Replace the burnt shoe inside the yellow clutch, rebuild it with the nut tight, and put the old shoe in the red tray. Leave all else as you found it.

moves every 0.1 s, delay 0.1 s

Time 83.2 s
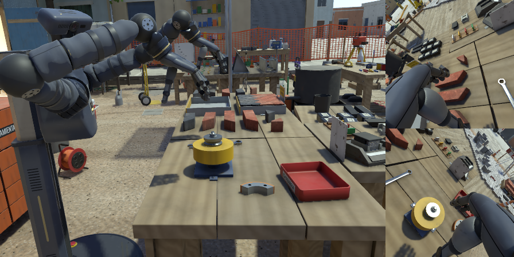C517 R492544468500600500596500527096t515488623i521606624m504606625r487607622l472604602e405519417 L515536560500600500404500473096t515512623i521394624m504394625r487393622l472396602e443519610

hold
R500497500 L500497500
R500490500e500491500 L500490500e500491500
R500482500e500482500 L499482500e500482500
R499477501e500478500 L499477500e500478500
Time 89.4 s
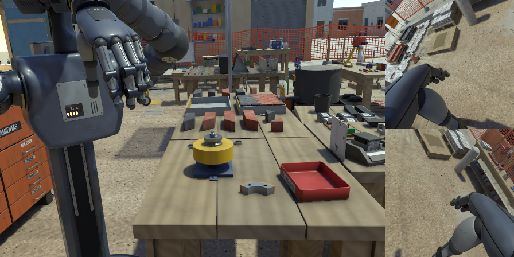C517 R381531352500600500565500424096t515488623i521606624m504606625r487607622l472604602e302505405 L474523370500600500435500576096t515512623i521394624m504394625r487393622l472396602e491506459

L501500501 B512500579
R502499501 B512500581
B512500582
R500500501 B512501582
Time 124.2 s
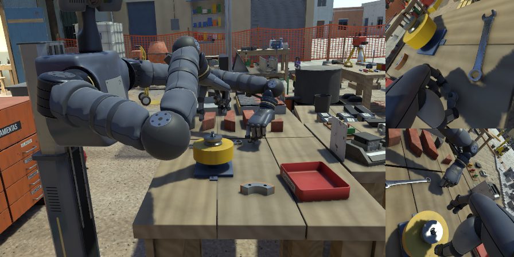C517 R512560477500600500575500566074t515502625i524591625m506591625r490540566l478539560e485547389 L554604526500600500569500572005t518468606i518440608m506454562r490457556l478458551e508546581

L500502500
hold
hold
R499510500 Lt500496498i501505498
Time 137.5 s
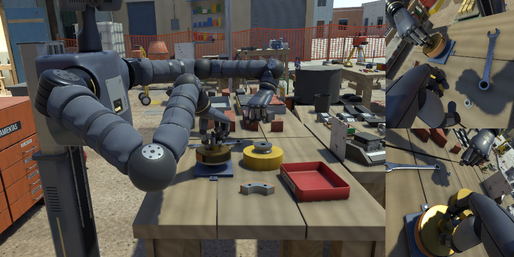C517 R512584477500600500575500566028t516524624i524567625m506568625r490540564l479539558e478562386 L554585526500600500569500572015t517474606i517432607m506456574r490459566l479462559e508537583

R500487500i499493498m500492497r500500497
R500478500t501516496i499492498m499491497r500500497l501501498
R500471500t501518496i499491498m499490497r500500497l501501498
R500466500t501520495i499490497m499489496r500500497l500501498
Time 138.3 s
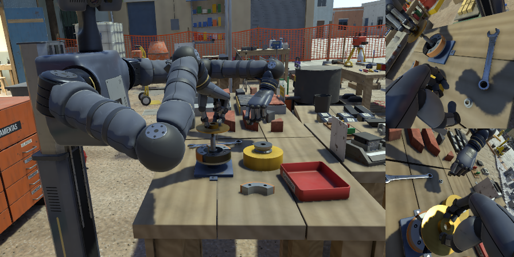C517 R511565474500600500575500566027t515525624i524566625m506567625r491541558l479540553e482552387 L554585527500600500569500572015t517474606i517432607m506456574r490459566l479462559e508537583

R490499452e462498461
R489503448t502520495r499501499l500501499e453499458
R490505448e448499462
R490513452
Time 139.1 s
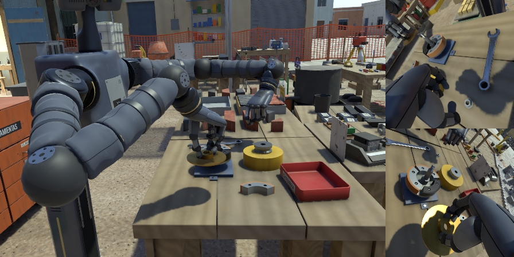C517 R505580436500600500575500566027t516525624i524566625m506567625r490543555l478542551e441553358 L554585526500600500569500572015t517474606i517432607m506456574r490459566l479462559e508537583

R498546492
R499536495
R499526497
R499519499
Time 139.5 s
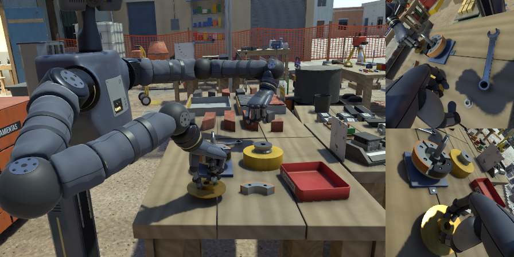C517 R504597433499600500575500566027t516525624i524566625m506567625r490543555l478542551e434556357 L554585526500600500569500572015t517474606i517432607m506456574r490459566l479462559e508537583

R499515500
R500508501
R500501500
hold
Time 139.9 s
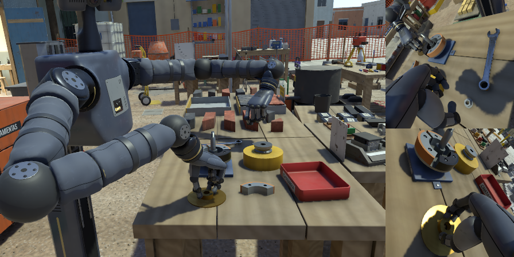C517 R504601433500600500575500566027t516525624i524566625m506567625r490543555l478542551e433558358 L554585526500600500569500572015t517474606i517432607m506456574r490459566l479462559e508537583

hold
R500500500500499500500t501515496i498493498m500492497
Rt500505499i499498499m500497499
Rt500499500i500501500m500501500
R500498500500501500500t500498500i501502500m500502500
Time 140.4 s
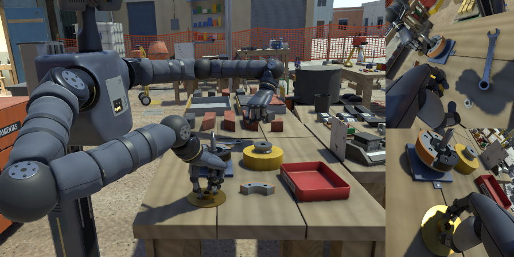C517 R504601433500600500574500567029t516523624i524567625m506568625r490543555l478542551e433558358 L554585526500600500569500572015t517474606i517432607m506456574r490459566l479462559e508537583

R500487500t500497500i501503500m500503500
R500474500t500497500i500504500m500504500
R500461501t500493500i500509500m500509500r500498504l501498503
R500455502499502500500i499508500r500499503l500499503
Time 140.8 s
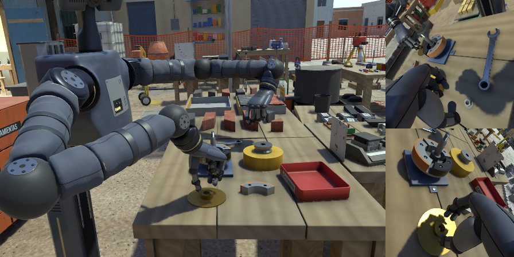C517 R504591433500600500575500566039t515519624i525573625m506574626r490543556l478542552e435555357 L554585526500600500569500572015t517474606i517432607m506456574r490459566l479462559e508537583

R502458507498509501500r500498506l501498505
R504466512496517502500l500499503e537497509
R506477515495522501500e544498514
R507484516495523501500r500500502l500500502
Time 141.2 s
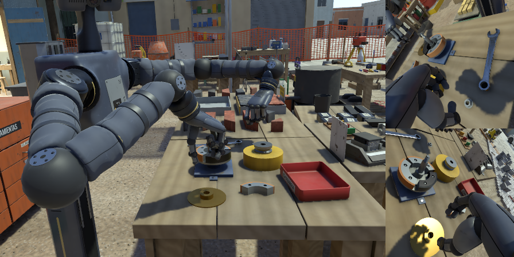C517 R505576436498600496586504551048t515515624i524578625m506578625r490541562l478540556e444553359 L554585526500600500569500572015t517474606i517432607m506456574r490459566l479462559e508537583

R507487516495524501500r500500502
R506488516495524501500r500500502
R506489516495524501500r500500502l500500502e546484528
R506490516495523502500r500500502e541472525
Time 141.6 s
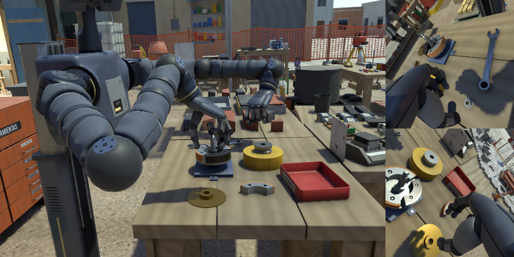C517 R508570444494599489599507513049t516515624i524578625m506579625r490541565l478540558e470550373 L554584526500600500569500572015t517474606i517432607m506456574r490459566l479462559e508537583

R506492515495523502500e537469527
R507494515495524503500l501499500e533468527
R507495515496524503500e528459528
R507496515497524503500e521454526
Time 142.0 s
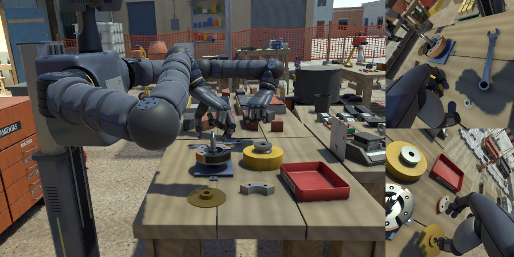C517 R511567451486598486597511476049t516515624i524578625m506579625r490540566l479539559e484534385 L554584526500600500569500572015t517474606i517432607m506456574r490459566l479462559e508537583

R506498514497524503500e517456528
R506499514497524504500e515463531
R507500515498523504500e513471531
R507502515498523504500e511476530
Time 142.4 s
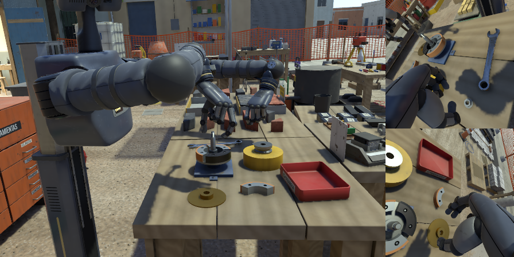C517 R513567457475596488581514443049t516515624i524578625m506579625r490540566l479539559e490518398 L554585526500600500569500572015t517474606i517432607m506456574r490459566l479462559e508537583

R507503514498523505500e509478530
R506503514498523505500e507480529
R506503513498523504500e505481529
R506503512498521504500e503482527
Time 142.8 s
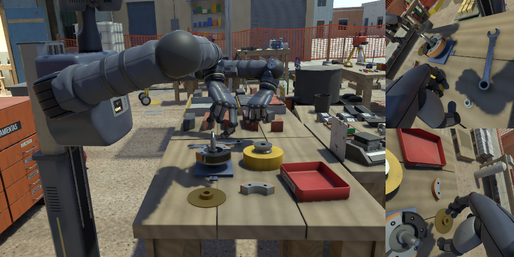C517 R516568464466594495554516418049t516515624i524578625m506579625r490540566l479539559e493509412 L554585526500600500569500572015t517474606i517432607m506456574r490459566l479462559e508537583

R505502510499516503500e501484522
R503501507499511502500e500488516
R501501503500506501500e500494508
hold
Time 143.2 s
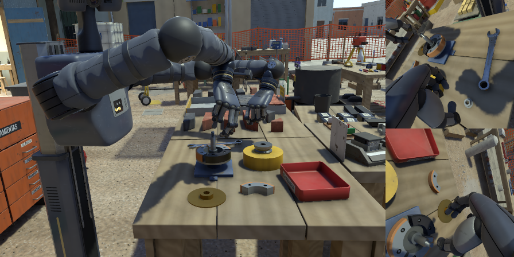C517 R517569467462592500538516409049t516515624i524578625m506579625r490540566l479539559e493504418 L554585526500600500569500572015t517474606i517432607m506456574r490459566l479462559e508537583

hold
R500510500t499504500i500496500m500495500e500498503
R500521500t499505500e500498505
R500524499t500505500i500496500m500495500e502503504
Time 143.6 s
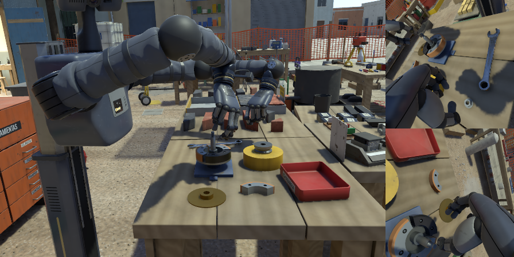C517 R517572467462592501538516409044t515517624i524576625m506576625r490540566l479539559e493503419 L554585526500600500569500572015t517474606i517432607m506456574r490459566l479462559e508537583

R500523499t500504500i500496500m500495500
R500521499t500504500i500496500
R500517499t500504500i500497500
R499515500t500504499m500497499
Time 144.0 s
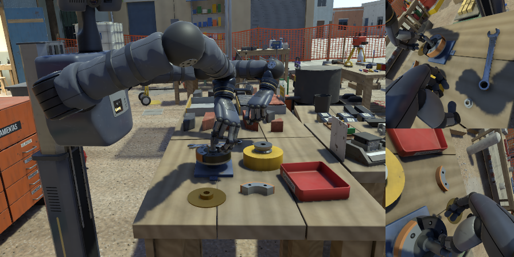C517 R517582467462592501538516409033t515522624i524570625m506570625r490540566l479539559e495507421 L554585526500600500569500572015t517474606i517432607m506456574r490459566l479462559e508537583

R499515500t500502500m500499500
R500515500t500505499i500498500m500497499
R500513500t500499500i500501500m500501500
R500508500t500499500i500500501
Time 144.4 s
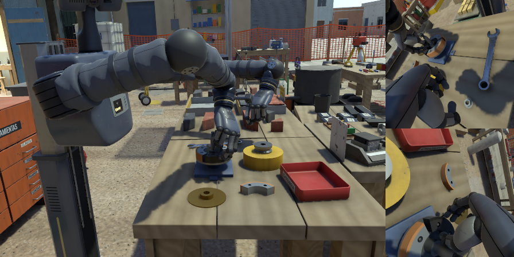C517 R517588467462592501538516409027t515526624i524569625m506568625r490540566l479539559e496510421 L554585526500600500569500572015t517474606i517432607m506456574r490459566l479462559e508537583

Rt500498501
Ri500499500
hold
Rt500504500i500494499m500497500
R499500501t500506500i500495500m500496500
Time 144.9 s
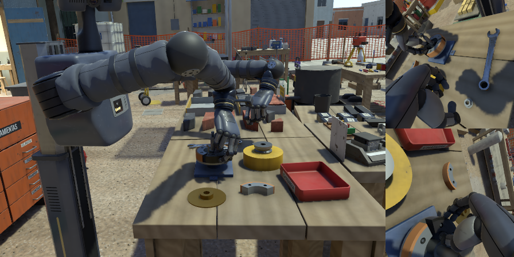C517 R517590467462592501538516409028t515525625i524568625m506569625r490540566l479539559e496511421 L554585526500600500569500572015t517474606i517432607m506456574r490459566l479462559e508537583

R499500502i500495500m500496500
Rt500500499i500501500m500496500
Rt500498500m500496501
Rm500495500
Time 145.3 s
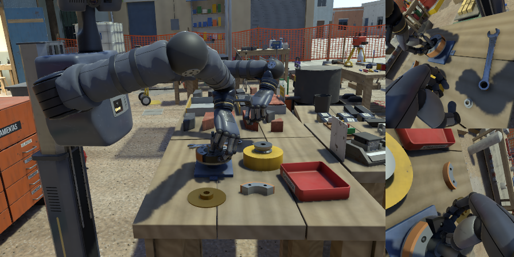C517 R517590467462592501538516409023t515527624i524566625m506564625r490540566l479539559e496511422 L554585526500600500569500572015t517474606i517432607m506456574r490459566l479462559e508537583

Rt501508498i499496499m500498498
Rt501517496i499492498m500496497r500500497l500501498
R499498501t502519495i499491498m499494497l501500497
R500491500t501517495r500500497l501500497
R500483500i499490498m500492497r500500497l501500498
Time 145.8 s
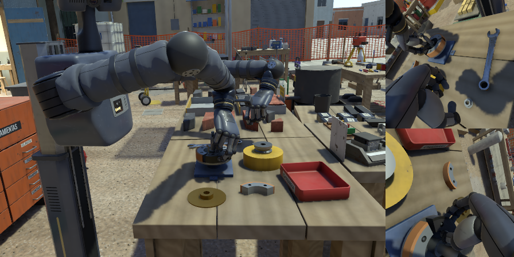C517 R517590468462592501538516409020t515530624i524565625m506564625r490540564l479539557e496511422 L554585526500600500569500572015t517474606i517432607m506456574r490459566l479462559e508537583

R500478500t501518494i499489497m500491496r500500497l500500498
R500476499m500490496r500500497l500500498
R505471498500499500500r500500497l500500498e494483499
R513468495500497500500l500501498e493482499
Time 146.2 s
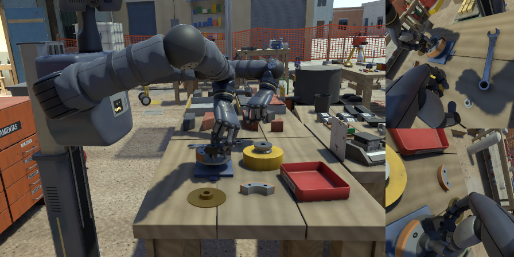C517 R517581467462593501538516409019t515530624i524565626m507564625r490540560l479539555e495507420 L554585526500600500569500572015t517474606i517432607m506456574r490459566l479462559e508537583

R527481488500493500500r500501498l500501498e497493498
R541498481500489500500e502505499
R548506478500488500500e504510500
R548508478500487500500r499501499l500501499e504511502
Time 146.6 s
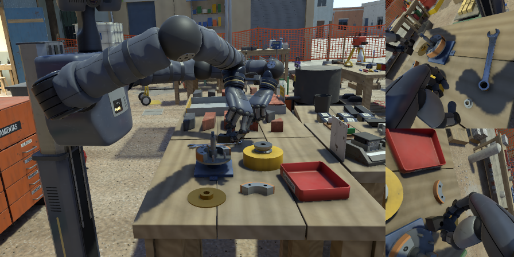C517 R528573463462592497547516413019t515530624i524565626m507564625r491541558l479540552e494504420 L554584526500600500569500572015t517474606i517432607m506456574r490459566l479462559e508537583

R547508478500487500500e505512504
R547507479500487499500e506514506
R548507478500488499500r500501499l500501499e506515508
R548508478500488499500e507518511
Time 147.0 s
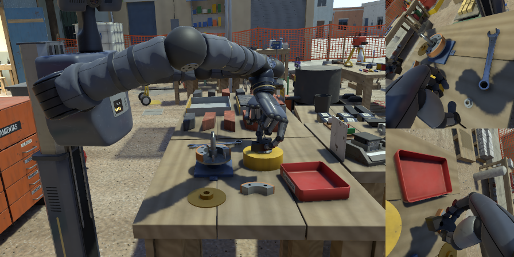C517 R552577452462592489564517425019t515530624i524565626m507564625r490542557l478541551e497511423 L554585526500600500569500572015t517474606i517432607m506456574r490459566l479462559e508537583

R547510479500488499500e507520515
R543515481500488499500
R532527486500492498500
R520537491499496498500e505537511
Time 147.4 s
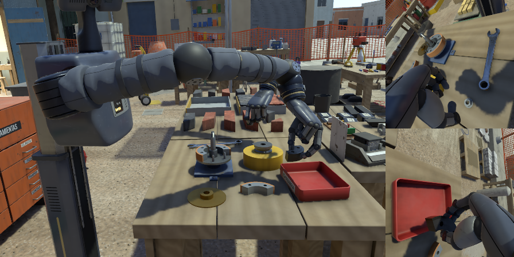C517 R572583444465592483575518437019t515530624i524565626m507564625r490542556l478542551e500522430 L554585526500600500569500572015t517474606i517432607m506456574r490459566l479462559e508537583

R510535495499498499500e504536507
R504528499e502526504
R501521500e500519502 Le500499500
R500515501t502517494i498489496r500501500e499514501
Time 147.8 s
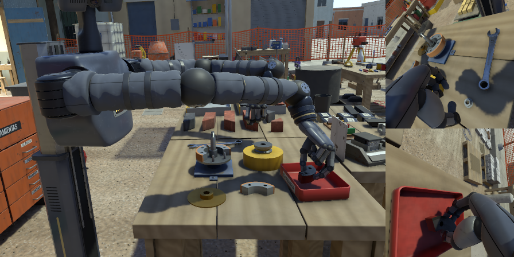C517 R576597442466592482577517438019t515530624i524565626m507564625r490542556l478542551e500535433 L554585526500600500569500572015t517474606i517432607m506456574r490459566l479462559e508537583

R500508500e499508500
hold
hold
hold
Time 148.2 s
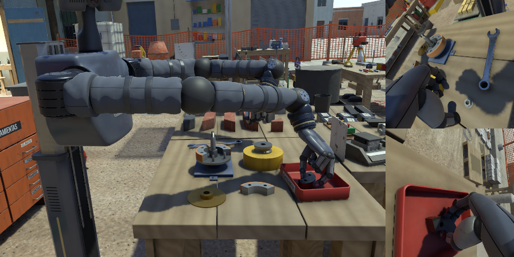C517 R576600442466592482577516438019t515529624i524564625m507563625r490543556l478542550e500537433 L554585526500600500569500572015t517474606i517432607m506456574r490459566l479462559e508536583

R500501500t501510498i499495499m500496499
Rt500501500i500500501m500500501
Rt500499500i500502500m500502500
Rt500498500i500504500m500503500
Rt500498499i500505499m500504499
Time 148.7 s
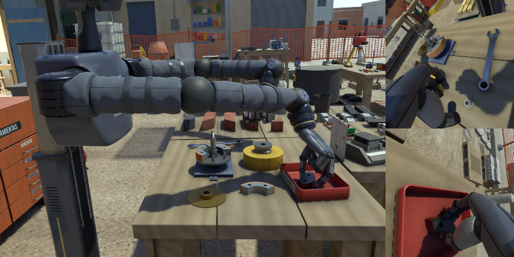C517 R576600442466592482577516438022t515527625i524564625m507564626r490543556l478542550e500537433 L554584526500600500569500572015t517474606i517432607m506456574r490459566l479462559e508536583

Rt500495500i500508501m500507500r500499502l500499501
Rt500495500i500509501r500500504l501498505
Rt500497500i500510501r500499504l500499504
Ri501509501r500497504l501498504
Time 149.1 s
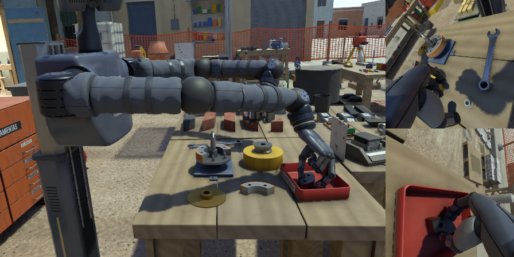C517 R576600442466592482577516438034t515522624i523569625m507571625r490543559l478540554e500537433 L554584526500600500569500572015t517474606i517432607m506456574r490459566l479462559e508536583

Ri501508501r500498504l500499504
Ri501507501r500499505l501499504
R501502499e499505500
R501495499e500504499
